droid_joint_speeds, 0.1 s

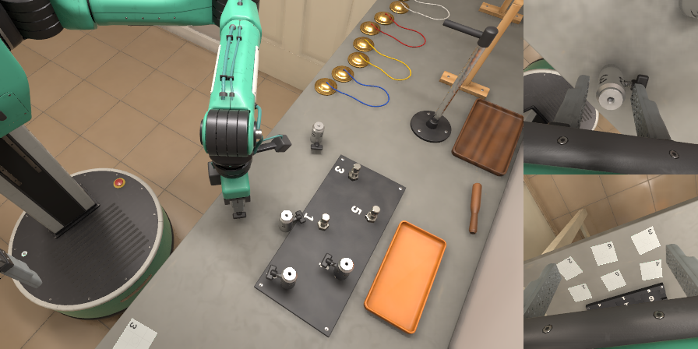R joints 107 28 -86 98 -73 99 -108, 551 -76 240, 0 0 -100, 0 100 0, 110. L joints 77 56 -76 105 84 -95 -80, 570 309 44, -1 0 -100, 79 -61 0, 44. Torso joints 576. Camera 845 105 694, -36 36 -86, 72 70 -1

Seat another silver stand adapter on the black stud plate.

[0.00, 0.00, 0.00, 0.00, 0.00, 0.00, 0.00, 0.00, -0.01, 0.01, 0.00, 0.01, -0.01, 0.01, 0.00, 0.60, 0.000]
